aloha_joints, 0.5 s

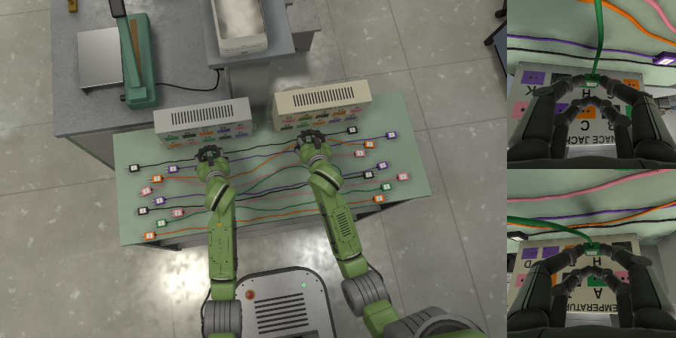R joints -10 -20 58 72 9 -78 -50, 632 -151 925, 72 -9 -69, 12 99 0, 17, tips 18 -16 146, 18 17 146, -18 5 145, -18 -5 145. L joints -8 -22 63 68 8 -76 -51, 633 171 923, 72 10 -69, -14 99 0, 17, tips 18 17 146, 18 -16 146, -18 -4 147, -18 5 147. Torso joints 702. Base. Camera 280 91 2014, 25 -4 -97, -17 -99 0
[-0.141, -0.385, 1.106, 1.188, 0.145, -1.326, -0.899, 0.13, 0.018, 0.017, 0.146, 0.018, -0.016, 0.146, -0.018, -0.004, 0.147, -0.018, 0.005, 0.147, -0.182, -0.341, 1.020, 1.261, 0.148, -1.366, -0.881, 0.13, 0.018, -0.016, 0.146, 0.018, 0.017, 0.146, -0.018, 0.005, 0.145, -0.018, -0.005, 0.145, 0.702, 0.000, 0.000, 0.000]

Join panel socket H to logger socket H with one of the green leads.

[-0.076, -0.375, 1.076, 1.177, 0.283, -1.248, -1.135, 0.01, 0.018, -0.009, 0.134, 0.018, 0.019, 0.127, -0.018, 0.031, 0.122, -0.018, -0.030, 0.123, -0.140, -0.327, 0.987, 1.245, 0.236, -1.286, -1.055, 0.02, 0.018, 0.007, 0.135, 0.018, -0.017, 0.128, -0.018, -0.026, 0.125, -0.018, 0.026, 0.125, 0.702, 0.000, 0.000, 0.000]
